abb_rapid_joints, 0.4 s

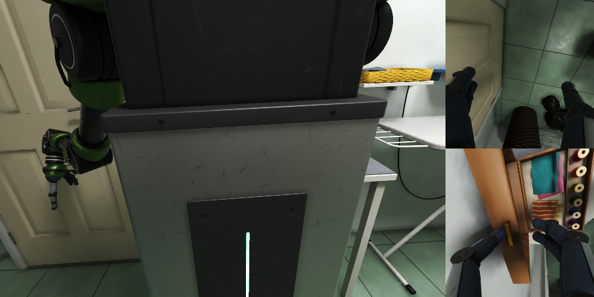R joints -7 41 109 -10 -96 -172, 682 -168 1059, 25 0 -97, -96 11 -25, 38, tips 0 -28 145, 12 27 147, -12 27 147. L joints 47 36 56 -28 -112 -48, 448 677 703, 11 10 -99, -99 -3 -12, 126, tips 0 75 145, 12 -74 147, -12 -74 147. Torso joints 494. Base. Camera -350 34 1200, 92 -5 -39, -7 -100 -4
T_ROB_R: MoveAbsJ [-7.2,41.3,109.2,-10.2,-96.3,-172.0], vmax, fine, tool0;
T_ROB_R: g_MoveTo 37.7;
T_ROB_R: Set_thumb [0.0,-27.8,145.3];
T_ROB_R: Set_index [11.5,27.0,146.7];
T_ROB_R: Set_middle [-11.5,27.0,146.7];
T_ROB_L: MoveAbsJ [46.6,36.4,56.1,-28.3,-111.7,-48.4], vmax, fine, tool0;
T_ROB_L: g_MoveTo 126.1;
T_ROB_L: Set_thumb [0.0,75.2,145.4];
T_ROB_L: Set_index [11.5,-74.1,146.5];
T_ROB_L: Set_middle [-11.5,-74.1,146.5];
Set_torso [493.6];
Set_base [0.0,0.0,0.0];

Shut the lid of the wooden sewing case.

T_ROB_R: MoveAbsJ [-7.3,41.5,109.1,-10.2,-97.0,-172.1], vmax, fine, tool0;
T_ROB_R: g_MoveTo 37.3;
T_ROB_R: Set_thumb [0.0,-27.6,145.5];
T_ROB_R: Set_index [11.5,27.1,146.7];
T_ROB_R: Set_middle [-11.5,27.1,146.6];
Set_base [0.1,0.2,0.0];
